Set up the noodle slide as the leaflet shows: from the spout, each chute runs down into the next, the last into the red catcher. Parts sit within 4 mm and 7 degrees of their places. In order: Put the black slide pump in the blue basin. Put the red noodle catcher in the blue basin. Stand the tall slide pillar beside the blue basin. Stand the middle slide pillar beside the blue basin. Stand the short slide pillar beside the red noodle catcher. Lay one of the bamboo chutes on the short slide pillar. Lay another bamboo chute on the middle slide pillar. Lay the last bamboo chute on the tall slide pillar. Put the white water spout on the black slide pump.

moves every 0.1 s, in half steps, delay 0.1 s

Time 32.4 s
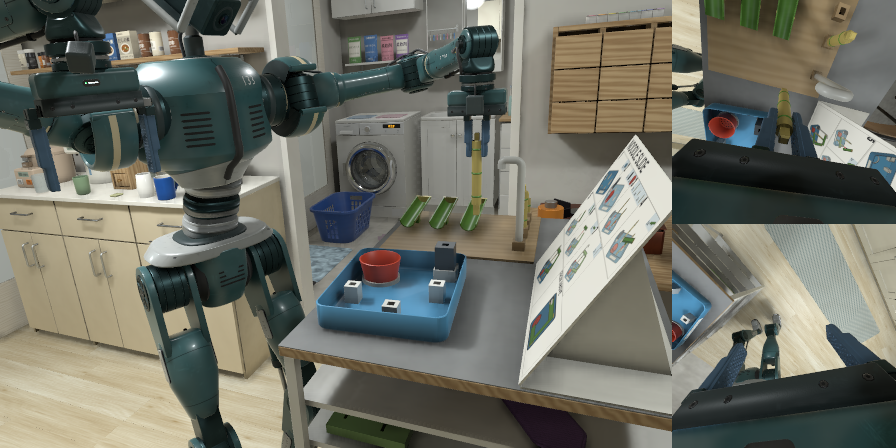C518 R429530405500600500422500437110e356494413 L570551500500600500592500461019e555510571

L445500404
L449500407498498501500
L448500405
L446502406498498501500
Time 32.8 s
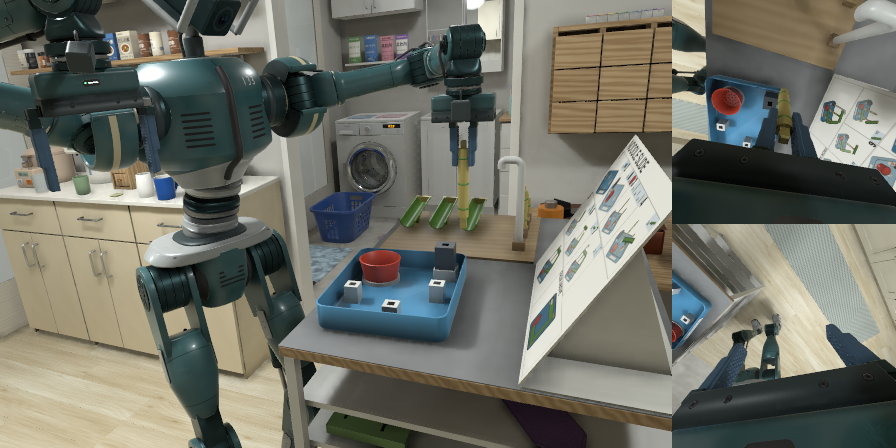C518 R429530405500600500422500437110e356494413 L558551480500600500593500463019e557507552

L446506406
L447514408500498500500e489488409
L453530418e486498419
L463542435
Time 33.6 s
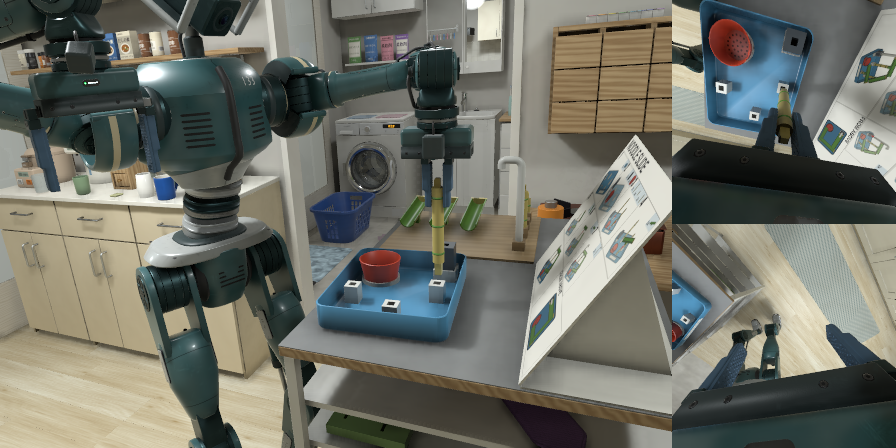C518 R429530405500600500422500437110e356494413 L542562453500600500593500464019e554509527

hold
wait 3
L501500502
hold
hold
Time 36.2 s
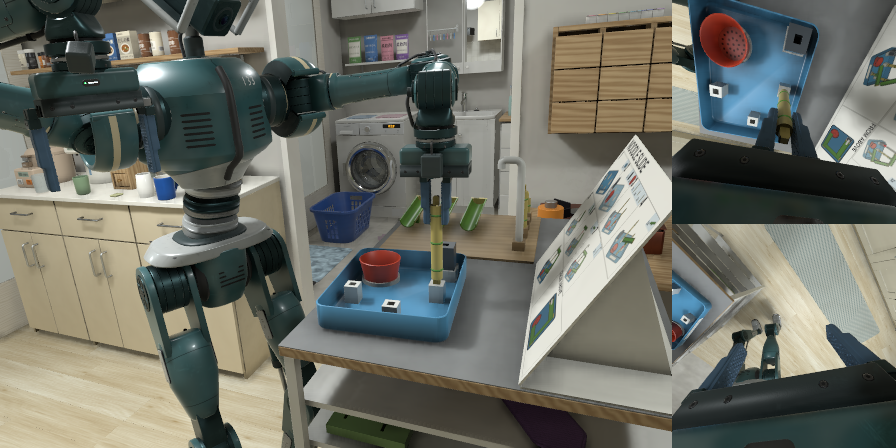C518 R429530405500600500422500437110e356494413 L542569453500600500593500464019e554512527

L500510500
L500510500
L500508500
hold
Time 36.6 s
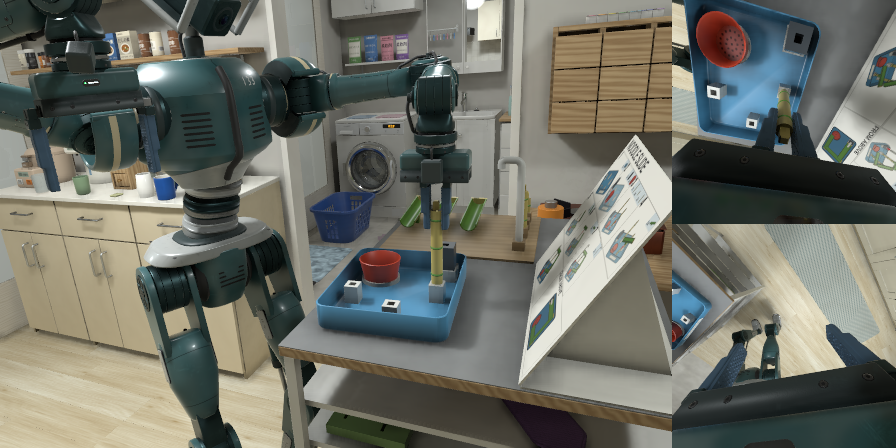C518 R429530405500600500422500437110e356494413 L542571453500600500593500464019e554513527

hold
L500504500501500502512
hold
L500504500500500500500
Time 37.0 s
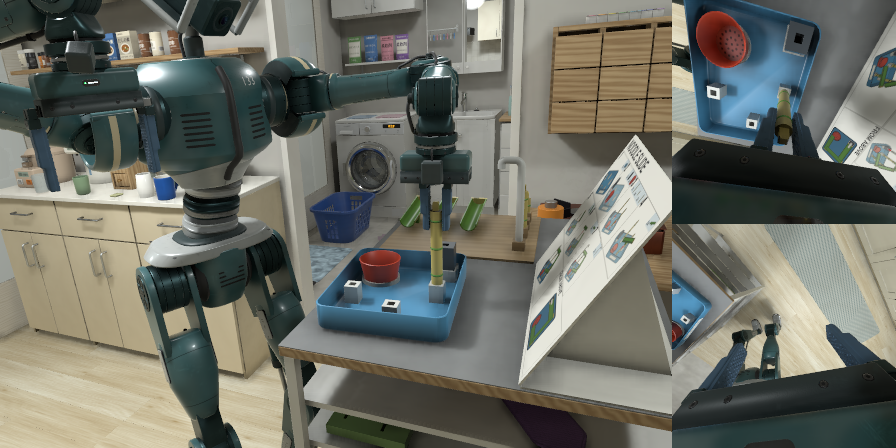C518 R429530405500600500422500437110e356494413 L541571453500600501593501464030e554513527

hold
L500498500
L500490500
L500482500
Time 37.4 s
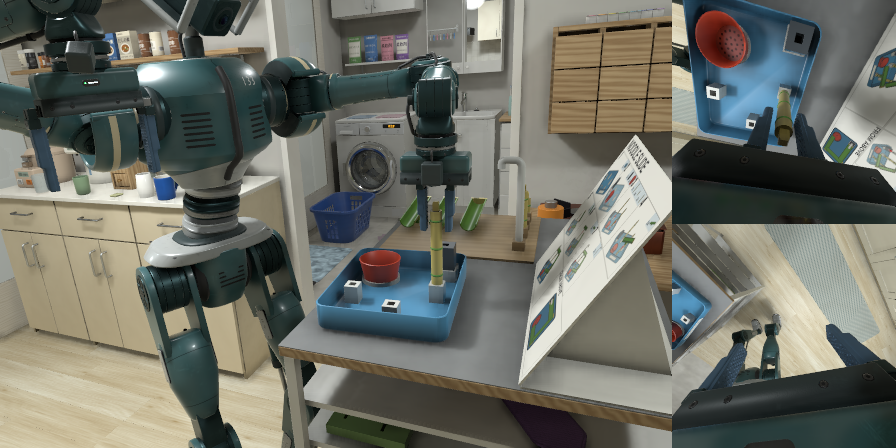C518 R429530405500600500422500437110e356494413 L541571453500600501593500464031e554513527

L500470500
L500460500
L502450499
L503446503
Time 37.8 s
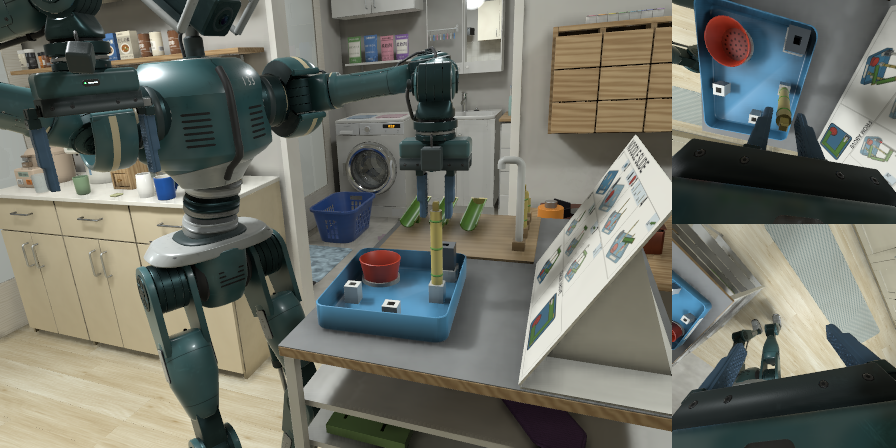C518 R429530405500600500422500437110e356494413 L542562453500600500593500464031e554510527

L508460518500498500500
L515478539500494500500
L526496565500490500500
L535504585500488500509e514500588
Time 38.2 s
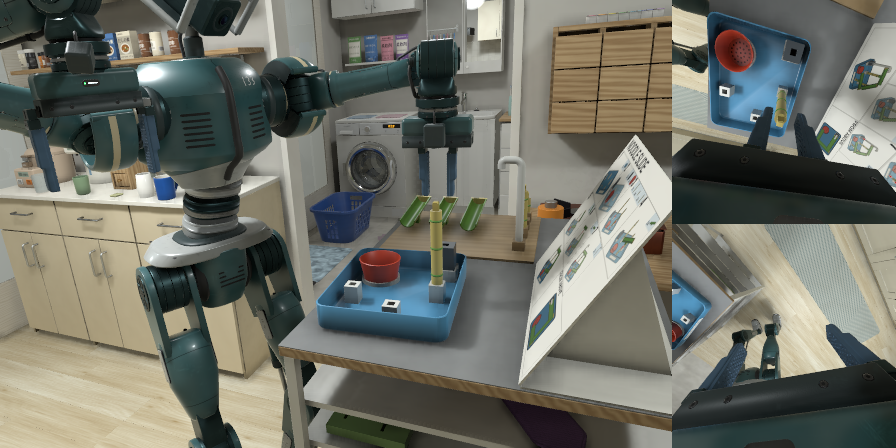C518 R429530405500600500422500437110e356494413 L545557461500600500595500468031e556508536

L538510597500486500500
L539510599500486500500
L539512601503486501500
L539512599503486501500
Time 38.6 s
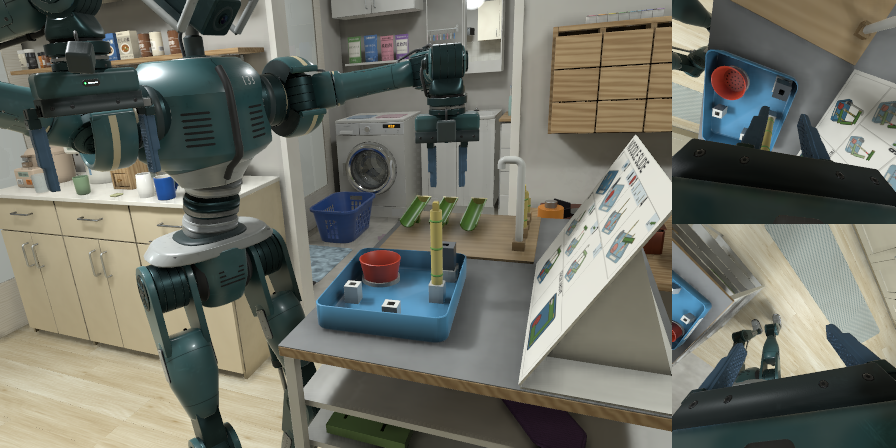C518 R429530405500600500422500437110e356493413 L554559482500600500598500478040e557510557

L539514601500486500500
L539514599500486500500
L543512599502486499500
L548512595502486499500
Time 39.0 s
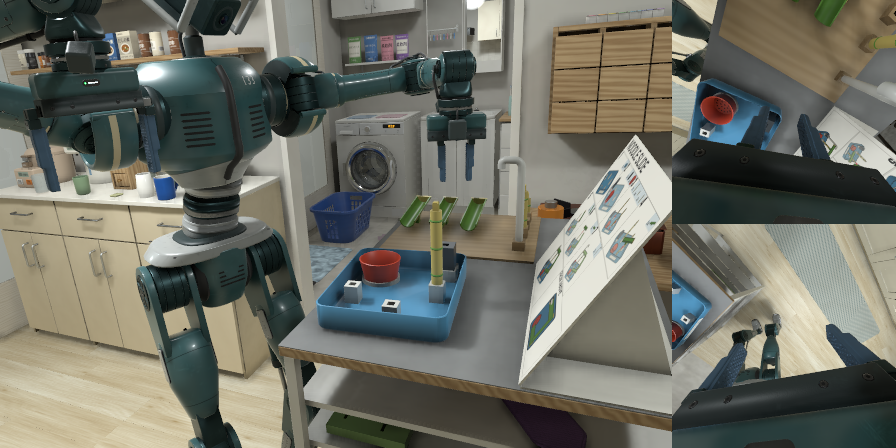C518 R429530405500600500422500437110e356493413 L563562503500600500599500488040e553514578

L556512589500484500500
L565514581500484500500
L575514568502486499500
L581512552502488499500
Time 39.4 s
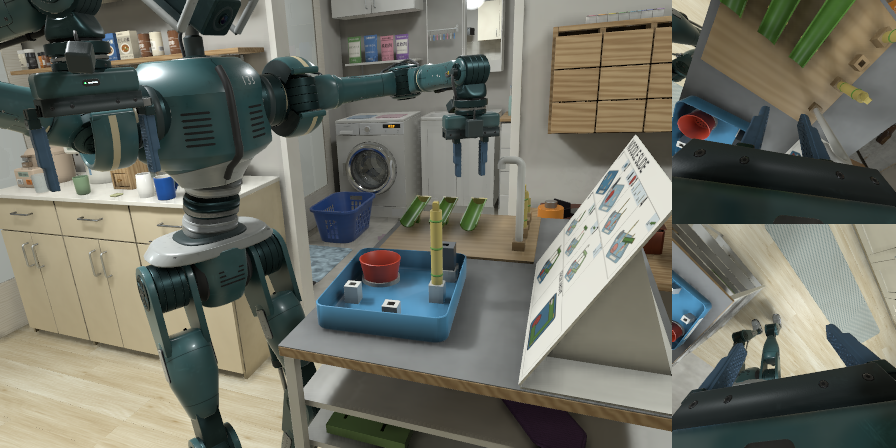C518 R429530405500600500422500437110e356493413 L579565522500600500600500501040e547517590

L570508531500492500500
L555506516500494500500
L545506504502494499500
L549506503502494499500
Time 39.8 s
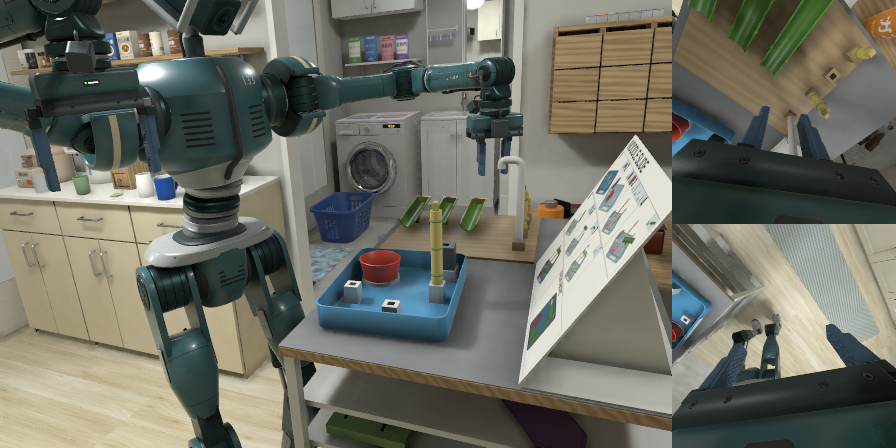C518 R429530405500600500422500437110e356493413 L591567524499600500600501506040e549517587

L563510503502494499500
L574514505500494500500e517492460
L563520503499494498500e515492465
L538518501
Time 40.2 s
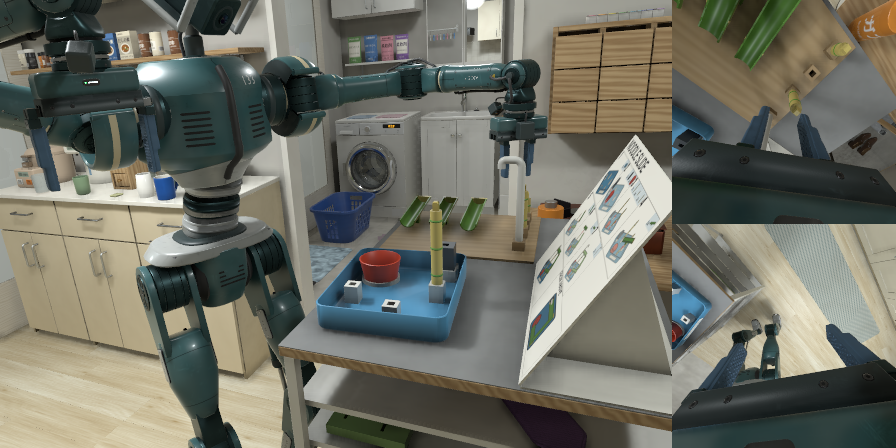C518 R429530405500600500422500437110e356493413 L603569525499600500600501510040e552515580

L515512500
L504504500
L502500499
hold
L500502500
